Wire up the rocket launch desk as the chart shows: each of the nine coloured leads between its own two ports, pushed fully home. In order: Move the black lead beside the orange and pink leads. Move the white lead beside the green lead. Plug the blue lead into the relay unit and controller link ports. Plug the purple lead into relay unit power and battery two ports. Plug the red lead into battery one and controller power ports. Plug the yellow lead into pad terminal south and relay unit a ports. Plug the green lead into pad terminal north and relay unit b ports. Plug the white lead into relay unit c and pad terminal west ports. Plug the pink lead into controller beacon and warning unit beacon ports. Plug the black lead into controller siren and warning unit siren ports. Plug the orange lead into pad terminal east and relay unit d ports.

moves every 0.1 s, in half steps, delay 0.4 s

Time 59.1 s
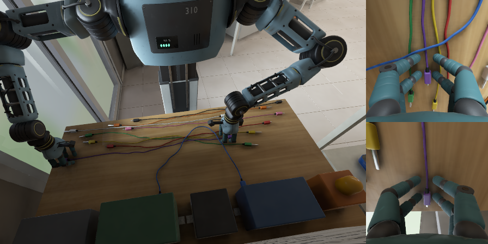C554 R371664321500600500513500401019t519482631i519518631m481518631r481482631e368554374 L543664345500600500497500600020t519517631i519481631m481483631r481517631e609580371

Rt500505500i500495500m500500499r500500499 Lt499494500i500506500
Rt500505500i500495500r500500499 Lt499494500i500506500
Rt500505500i500495500 Lt500494500i500506500
Rt500509495i500485492m500481492r500517493 L502502502t500494499i500506499
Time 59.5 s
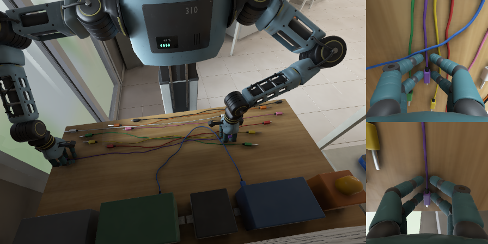C554 R371664321499600500513500401008t519488631i519512631m481514632r481486632e368554374 L544664345501600500494500600008t519511631i519487631m481486632r481514632e609580371

R502500500t500519488i500471481m500467482r500531483 Lt500494499i500507499r500499500
Rt500526481i500461469m500458471r500540472 Li500508499
Ri500463470 Lt500490495i500514494m500513495r500488496
Rt500525484i500464472 Lt500479488i500529482m500528485r500473486
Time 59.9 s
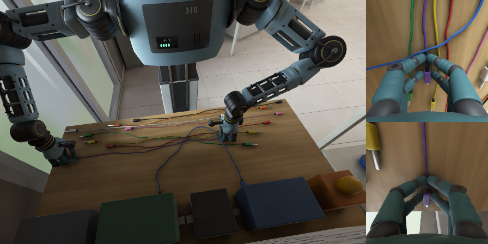C554 R371664321499600500513500401000t519493632i519508632m481514631r481485631e368554374 L543664345501600500494500600000t519506632i519491632m481486632r481516631e609580371

Lt500470479i500540468m500539473r500461474
Lt500470479i500541467m500539472r500461473
Lr500461473
Ri500465472 Lt500473481
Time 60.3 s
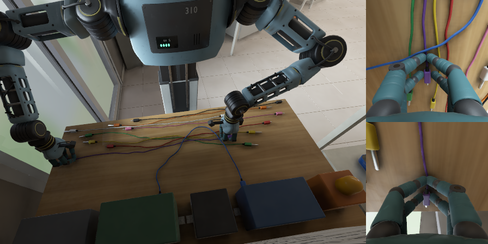C554 R371665320499600500513500401000t519495630i519505630m481510631r481487631e368554374 L543664345501600500494500600000t519505633i519491633m481487631r481515631e609580371

R502490504 L501492508m500538472
R502472506 L498472520
R501458514 L495456542502500500500
R500452524e497480544 L490452577506500500500
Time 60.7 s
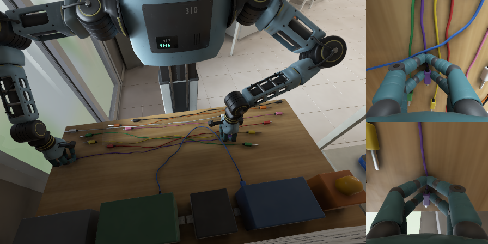C554 R371665320499600500513500401000t519495630i519505630m481510631r481487631e368554374 L543664345501600500494500600000t519502631i519493632m481490631r481513631e609580371

R499456534e498482550 L486460607522500504500e512490521
R499466540 L480470629546500508500e505496510
R501468540 L478472625561500509500
R501464534 L482466603561500509500
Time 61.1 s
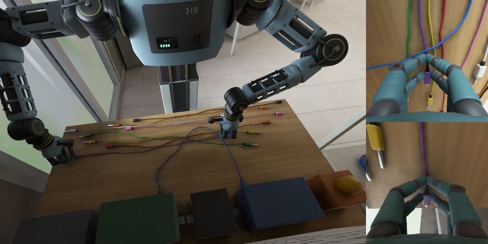C554 R371661321499600500513500401000t519495630i519505630m481510631r481487631e367552377 L543660348501600500494500600000t519502631i519493632m481489631r481513631e611579372

R502454524 L489456567552500506500
R501452510 L495452532536500505500
R502456494 L503454490516500503500
R502464472 L510460447494500500500
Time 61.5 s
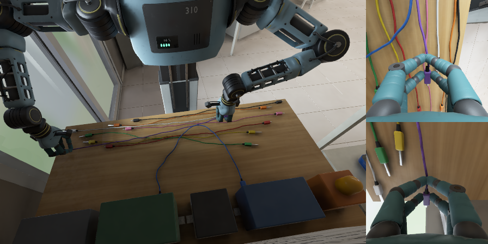C554 R371654327499600499513499401000t519495630i519505630m481510631r481487631e367549386 L540654366498599517494483598000t519502631i519493632m481489631r481513631e612578375

R504470448 L517470409472500496500
R508476422 L521478381454500492500
R512482405 L523484365444500492500
R514488395500500500500 L523490357442500493500e501478486
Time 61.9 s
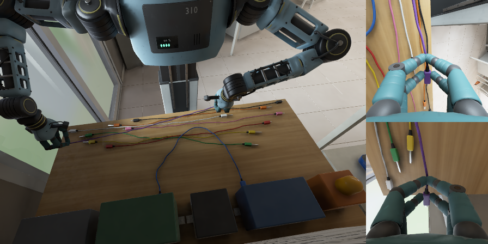C554 R371647330499600499513500401000t519495629i519505630m481510631r481487631e368546392 L538647377495590543495457590000t519502631i519493632m481489631r481513631e612577374

R517492391 L524494353452500494500e496482478
R517494389 L526496352470500496500e487488465
R528498398498496500500 L516500351486506499500e470498445
R553502412498488500500 L496504353494516500500e455504428
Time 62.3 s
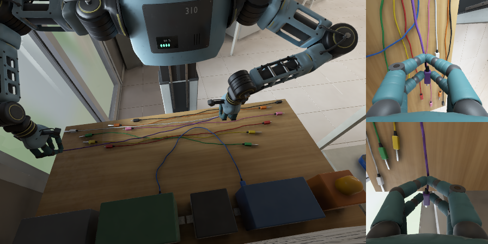C554 R372641317500600500513500401000t519495629i519505630m481510631r481487631e367549384 L542641357498598522493478597000t519502631i519493632m481489631r481513631e613573372

R585506437498472502500 L474506370496532500500
R617508463498454502500 L454508400496550502500
R635508491498440500500 L443508435498562502500
R637508515498430500500 L440508469498568502500
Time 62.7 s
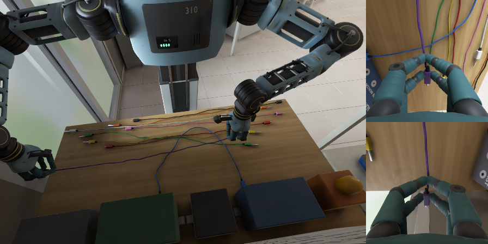C554 R375640297500600501513501401000t519495629i519505630m481510631r481487631e369555367 L545640329500600501494499600000t519502631i519493632m481489631r481513631e611571366

R630508526500426500500 L441508491498568500500
R622510532500424500500 L444508502498570502500
R616510529500422498500e521510462 L446508504498570502500
R612508527500422498500 L448508504498570502500
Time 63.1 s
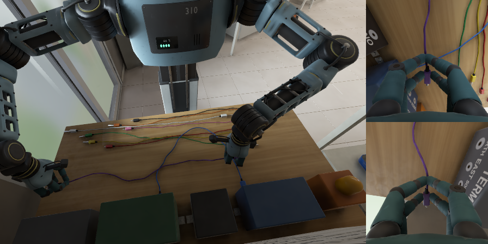C554 R390642288500600500532501405000t519495629i519505630m481510631r481487631e373559357 L540642310500600501515499599000t519502631i519493632m481489631r481513631e600572353

R612508525500424498500 L450508502498568500500e462496471
R614508525502424500500 L450508500500568500500
R620510526502424500500 L446510498500568500500
R628510524500426500500 L442512493500570502500
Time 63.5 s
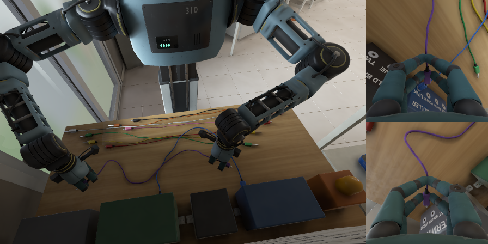C554 R416644293499600500576500435000t519495629i519505630m481510631r481487631e375561352 L528644308500600501560499580000t519502631i519493632m481489631r481513631e592574347

R627522512500436498500e570526431 L443522479500562502500
R615538489500452498500 L449538462498548502500
R589550469500470498500 L462548451498532500500
R555552460 L480548454
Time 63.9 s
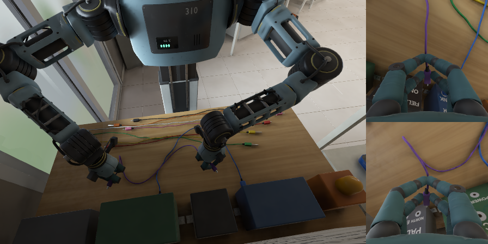C554 R437646297499600500598501478000t519495629i519505630m481510631r481487631e381565342 L518645308501600500588499547000t519502631i519493632m481489631r481513631e585574341

R529540466498494500500 L493534467
R510520481 L499518484
hold
hold
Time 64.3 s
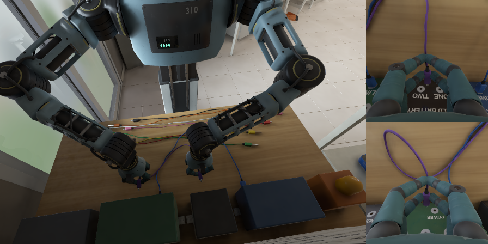C554 R456651296499600500600500509000t519495629i519505630m481510631r481487631e395570330 L509650303500600501598500518000t519502631i519493632m481489631r481513631e573576337

hold
hold
hold
hold
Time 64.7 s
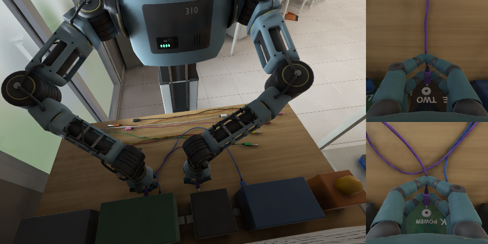C554 R461657291499600500599500514000t519495629i519505630m481510631r481487631e401573328 L507656297500600500599500513000t519502631i519493632m481489631r481513631e569578337

R500498502
hold
hold
R502500494 L498500494500502500500
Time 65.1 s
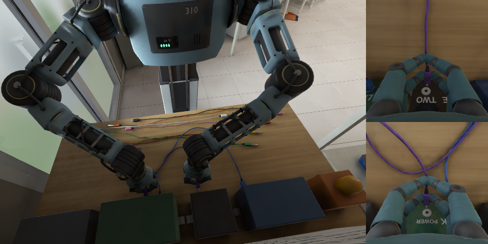C554 R461657291500600500599500514000t519495629i519505630m481510631r481487631e400573328 L507656297500600500599500514000t519502631i519493632m481489631r481513631e569578337

R505500486500498500500 L499500486500504500500
R506500480 L500500480
R506498480 L501498482
R503498484 L503498484
R503498486 L505498486
R503498484 L505498484
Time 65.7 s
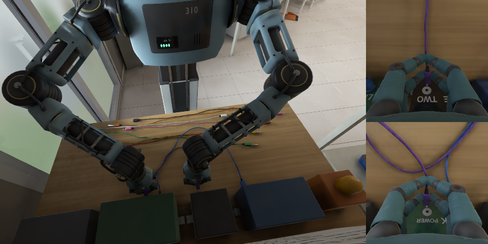C554 R461658290500600500599500514000t519495629i519505630m481510631r481487631e401573327 L507656296500600500599500513000t519502631i519493632m481489631r481513631e568578337

R504498478 L504496478
R504500472 L504496474
R504500470 L504498470
R504500472
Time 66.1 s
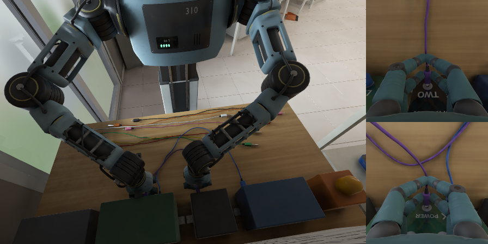C554 R462658286500600500599500515000t519495629i519505630m481510631r481487631e403573326 L507656292500600500599500512000t519502631i519493632m481490631r481513631e566578336

R503502482
R501500492 L502500494
R500500500 L502500502
R500500502 L500500504
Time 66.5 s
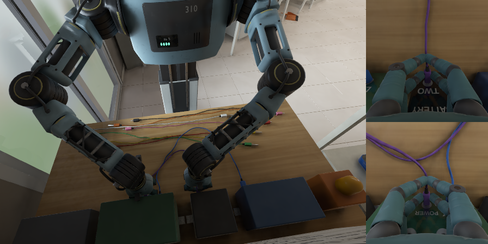C554 R462657284500600500599500515000t519495629i519505630m481510631r481487631e406574325 L508656291500600501599500512000t519502631i519493632m481490631r481513631e564578336

R500500504
hold
L502498502
hold
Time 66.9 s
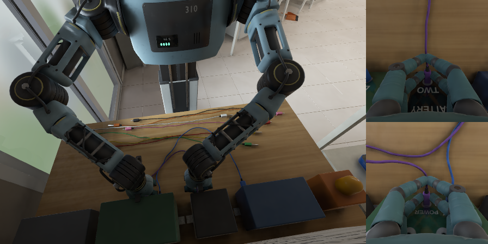C554 R462658284500600500599500515000t519495629i519505630m481510631r481487631e405574325 L508656290500600500599500512000t519502631i519493632m481490631r481513631e564578336

hold
hold
R500498500t500522486i500467474m500463474r500537475 Lt500475483i500538471m500536474r500464475
R500498498t500508494i500482488m500478487r500523488 L500498500t500491492i500522485m500521487r500478487
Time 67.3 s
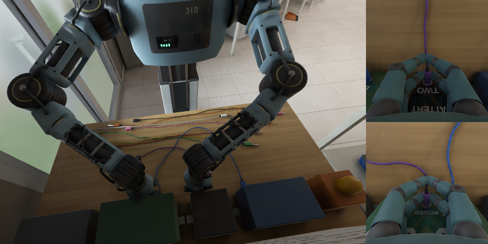C554 R462658284500600500599500515000t519495629i519505630m481510631r481487631e404574325 L508656290500600500599500512000t519502631i519493632m481490631r481513631e565578336

Rt500488500i500508499m500503498r500499498 Lt500513499i500495497m500497498r500501498
R500496500t500479502i500521501m500516500r500486500 L500494502t500519500i500481499m500484500r500514500
R499478508t500478502i500525502m500517500r500484500 L499474512t500523502i500479501m500482501r500515501
R498456524t500486502i500519502m500516501r500485501 L500454530m500484501r500515501e528476496
R491444558i500508500m500507500r500494500e459470515 L500444570t500508500m500493500r500506500e550472502
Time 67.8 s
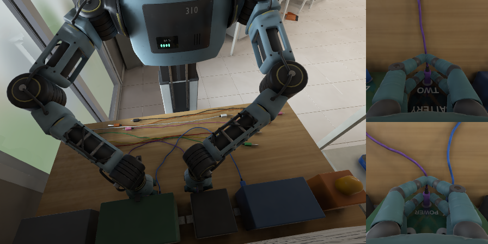C554 R462658284500600500599500515000t519495629i519505630m481511631r481487631e404574326 L508656290500600500599500512000t519502631i519493632m481489631r481513631e565578336

R485442587500504500500t500499500i500502500m500502500r500499500e444468526 L510448603500496500500t500502500i500497500m500499500e567476511
R468450602500520500500m500499500 L541460618502482500500r500499500
R454462601502540500500 L573474612502466500500
R443478586502556500500 L599486598502452500500
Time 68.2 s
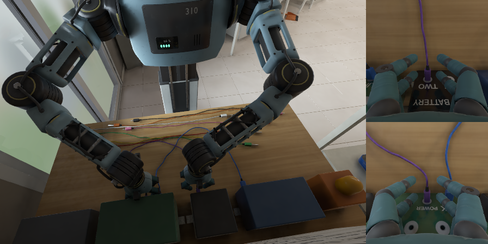C554 R461653286500600500599500515037t519473631i519526631m481527631r481473631e402572326 L507651293500600500599500512035t519526631i519475631m481473631r481528631e567576336

R442490570504564500500 L609494591504442500500
R445500558504568500500 L612502585504434500500
R450504552502568500500 L612504583504428500500
R452506548502568500500 L608508581502426498500e588484599
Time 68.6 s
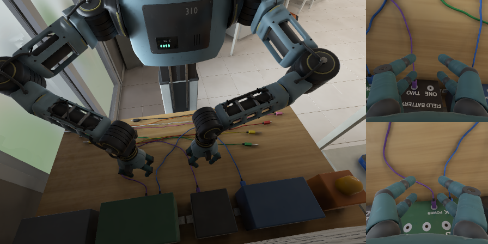C554 R455644303500600499600500499038t519473631i519527631m481527631r481473631e391567333 L516644312500600498597501525037t519527631i519473631m481473631r481528631e583573340

R452506544500568500500 L606508579502426498500
R453506542502568500500 L606510577502426498500
R451506542502568500500 L606510575502424500500
R451508542500566500500 L610510575502424500500
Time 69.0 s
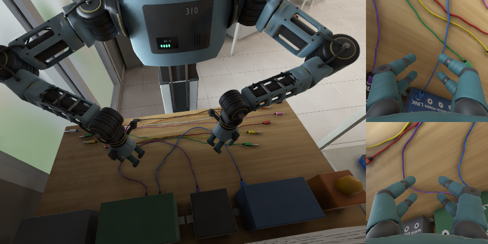C554 R445644313500600499591500458038t519473631i519527631m481527631r481473631e381566344 L535644327499600499579501562037t519527631i519473631m481473631r481527631e602572355

R448508544500566502500 L614510575502428498500
R444510546500566500500 L616510577502432498500
R438512547500566500500 L616514575502436498500
R434522549502562500500 L610522575502446500500
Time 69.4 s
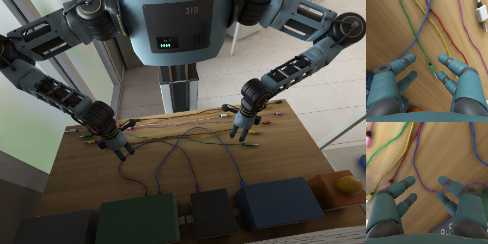C554 R436646320500600500565500424038t519473631i519527631m481527631r481473631e375563354 L555646340499600499542501591037t519527631i519473631m481473631r481527631e616568376

R436530549502554500500 L599528572500456498500
R449534542500536500500 L576532558500472498500
R463532533500518502500 L553530544500486498500
R480522521 L528520524
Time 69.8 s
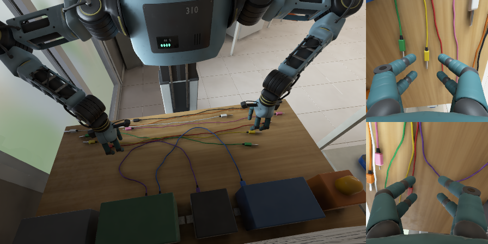C554 R426648329500600499529499404038t519473631i519527631m481527631r481473631e370558365 L576648353499600500500500600037t519527631i519473631m481473631r481527631e621558401

R491510507500502500500
L502502502
R500500502
hold
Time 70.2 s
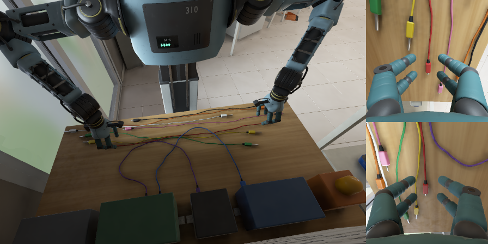C554 R417654336500600500508500400038t519473631i519527631m481527631r481473631e368554373 L589654363500600500484500599037t519527631i519473631m481473631r481527631e620550413

hold
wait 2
L498500500
hold
hold
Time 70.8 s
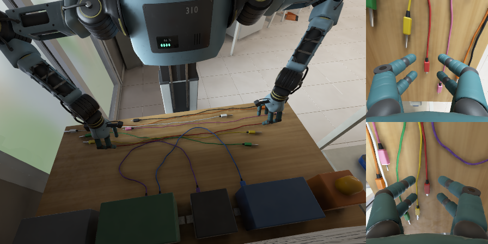C554 R417654336500600500507500400038t519473631i519527631m481527631r481473631e368554373 L590655364500600500484500599037t519527631i519473631m481473631r481527631e620550414

hold
R500512502501500490500t500505500i500495500m500495500r500504500 L500512502t500495500i500505500m500505500r500495500
R498524500502500480500 L500526502
R496532500502500480500t500505500i500495500r500504500 L500534502t500495500i500505500m500505500r500495500
R496532500501500486500t500505500i500495500m500495500r500504500 L500534502t500495500i500505500m500505500r500495500
R498530500501500492500t500505500i500495500m500496500r500504500 L500530502t500495500i500505500m500505500r500495500
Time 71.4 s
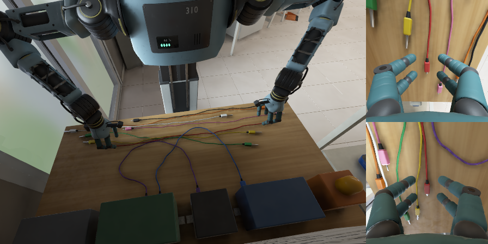C554 R417654336500600500507500400038t519473631i519527631m481527631r481473631e368554373 L590655364500600500484500599037t519527631i519473631m481473631r481527631e620550414

R500526502500500498500t500505500i500495500m500496500r500504500 L500526502t500495500i500505500m500505500r500495500
R502522502499500514500t500505500i500495500m500496500r500504500 L500520502t500494500i500505500m500505500r500495500
R504518502498500526500t500505500i500495500m500496500r500504500 L500514500t500495500i500505500m500505500r500495500
R504510500496500524500t500505500i500495500m500496500r500504500 Lt500494500i500505500m500505500r500495500
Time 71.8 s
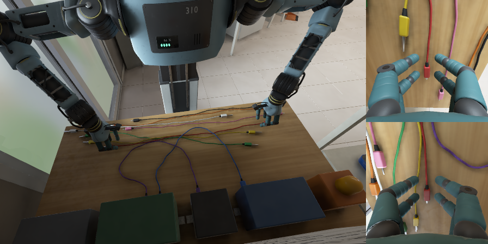C554 R417660336511599501507500400026t519479631i519521631m481521631r481477631e368554373 L590661364500600500484500599025t519520631i519479631m481479631r481521631e621553410

Rt500505500i500495500m500496500r500504500 L500502502t500494500i500505500m500505500r500495500
Rt500501500i500495500m500496500r500504500 Lt500494500i500505500m500505500r500495500
Rt500498500i500495500m500496500r500504500 Lt500494500i500505500m500500499r500501500
Rt500497500i500495500m500496500r500501500 Lt500494500i500505500r500501500
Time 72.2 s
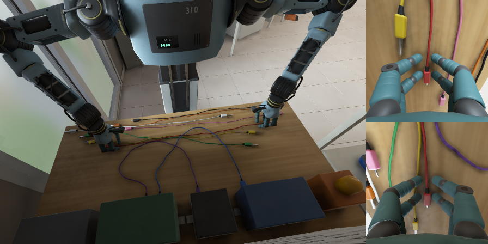C554 R417664336503600501508501400014t519485631i519516631m481517631r481482631e369558369 L590664364500600500484500599013t519514631i519485631m481485631r481516631e621555408

Ri500495500m500501500r500499500 Lt500494499i500505500m500500499
Ri500495500m500501500 Lt500494500i500505500
Ri500495500r500499500 Lt500494499i500506499m500499500
Ri500495500 Li500507499
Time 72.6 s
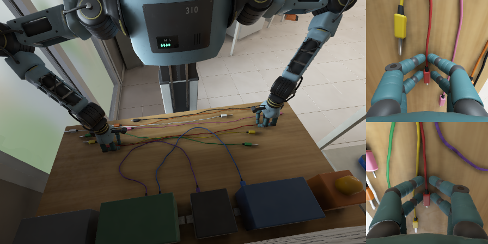C554 R417664336499600500507500400007t519487631i519510631m481513631r481485631e369559368 L590664364500600500484500599001t519507632i519490631m481486631r481514632e621555408

Ri500495500 Lt500496498i500509498
Rt500506498i500491496m500489496r500510497 Lt500489494i500515493m500511496r500488495
Rt500517492i500478485m500474487r500525488 Lt500479488i500529482m500526487r500473486
Rt500526485i500467472m500463475r500537476 Lt500471480i500540469m500537476r500462474
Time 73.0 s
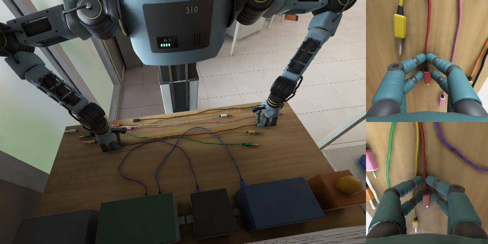C554 R417664336499600500507500400003t519485631i519505631m481514631r481484631e369559368 L590664364500600500484500599000t519505633i519490633m481485631r481515632e621555408

Rt500526484i500466470m500463473r500538474 Lt500471479i500540467m500537474r500462473
Rt500526486i500467472 Lm500536475r500463474
Rt500524487m500464474 Lt500472480i500540468
R499484508 L499486508
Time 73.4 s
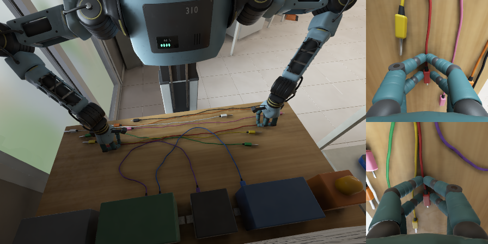C554 R417665336499600500507500400000t519487630i519501630m481511630r481486630e369559368 L590664364500600500484500599000t519504632i519492632m481488630r481512630e621555408

R499464516 L499464516
R495452534 L495452536e490468551
R492452556502500500500 L491452558e483458563
R488460571516500503500 L488460575514500501500e484466553
R488468581536500505500 L488466581536500505500
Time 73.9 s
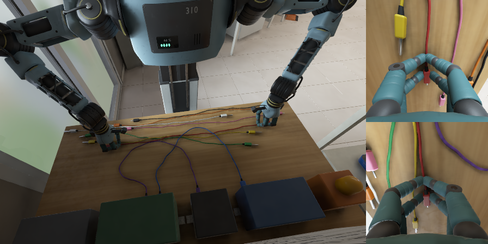C554 R417664336499600500508500400000t519489629i519499629m481511630r481487630e369559368 L590664364500600500484500599000t519503631i519493632m481488630r481511630e621554408

R489466567548500506500e498500506 L491462565548500506500
R494456546550500506500e500506500 L495452542548500508500
R499450516536500505500 L497450512536500505500
R502454494 L501454486
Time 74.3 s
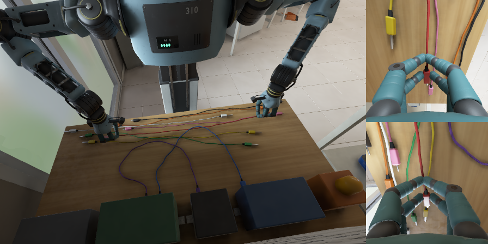C554 R416655345499600502507502400000t519489629i519499629m481511630r481487630e367552376 L589655373500600502484498599000t519502631i519493632m481488630r481511630e619548418

R505462462498500500500 L506464450496500500500
R509470431482500497500 L512470419476500498500
R514476401464500495500 L517478391460500495500
R517482383450500492500 L518484375452500492500
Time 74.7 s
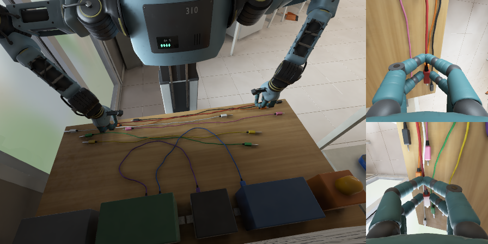C554 R415648354496596528507528404000t519489629i519499629m481511630r481487630e367552378 L587647382497596527484472595000t519502631i519493632m481488630r481511630e618547419

R518488371454500492500 L519490365460500495500
R519492365472500496500 L519494359476500498500
R519496361 L521496357
R521498359 L520498353
